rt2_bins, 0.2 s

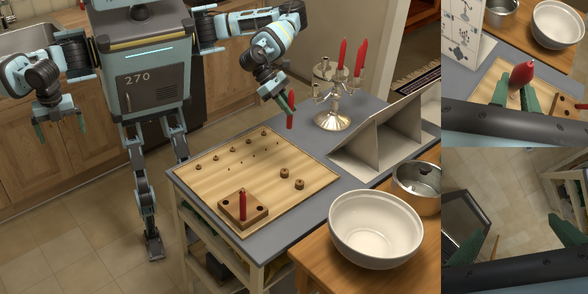R 378 -346 290, 0 0 -100, 0 100 0, 110. L 528 363 268, 60 39 -70, 55 -84 0, 19. Base. Camera 1551 -259 1077, -73 26 -63, 37 93 -4

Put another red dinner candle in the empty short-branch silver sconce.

0 128 128 128 128 128 128 0 104 155 142 128 129 134 254 128 128 128
